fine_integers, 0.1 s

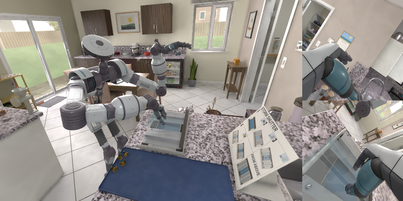R 664 40 87, 39 12 -91, -29 96 0, 27, tips 21 26 153, 22 91 154, 9 55 78. L 654 374 563, 90 -35 -24, -42 -85 -33, 119, tips 21 14 152, 30 -130 154, 6 -130 154. Base. Camera 1141 -798 731, -52 74 -44, 83 55 -5
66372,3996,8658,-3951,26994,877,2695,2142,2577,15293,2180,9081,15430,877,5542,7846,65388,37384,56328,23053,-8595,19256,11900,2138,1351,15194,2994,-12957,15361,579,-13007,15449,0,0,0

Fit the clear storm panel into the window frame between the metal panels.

67006,4178,7771,-3899,26846,1012,1181,2441,6015,14289,2684,5680,14430,878,5544,7836,65379,37347,56332,23056,-8597,19255,11900,2135,1348,15195,2994,-12954,15362,579,-13005,15450,-2,0,1
